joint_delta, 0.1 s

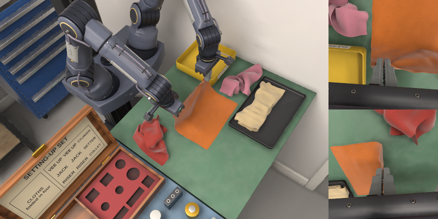R joints -39 32 -36 102 17 53 87, 452 -99 132, 0 26 -97, -100 0 0, 2. L joints -18 31 0 97 -23 59 31, 463 115 132, 0 0 -100, 1 -100 0, 2. Torso joints 524. Camera 889 -548 1091, -41 38 -83, 78 62 -10

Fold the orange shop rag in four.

R500498502523502480495498 L500500497522496480508498
